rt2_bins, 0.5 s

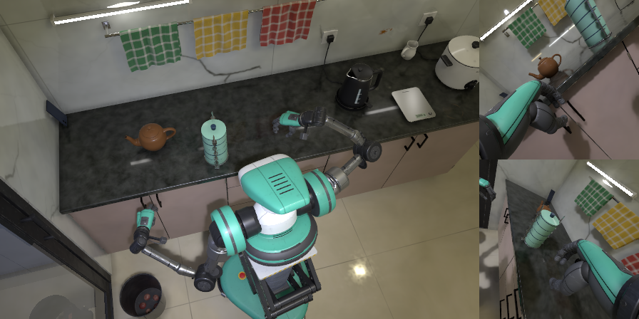R 370 -186 1144, 13 11 -98, 77 62 18, 36, tips 15 21 124, 24 72 125, 6 72 125, -10 40 66, -21 39 59. L 374 461 844, 45 -22 -86, -77 39 -50, 22, tips 14 -28 124, 24 -66 126, 6 -65 125, -10 -41 66, -21 -39 59. Base. Camera -447 374 2518, 48 -21 -85, -41 -91 -1

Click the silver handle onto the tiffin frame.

0 128 128 128 128 128 128 158 128 128 128 128 128 128 128 128 128 128 128 128 128 128 128 106 118 51 144 155 128 195 128 128 128 128 128 128 128 128 128 128 128 128 128 128 128 128 128 128
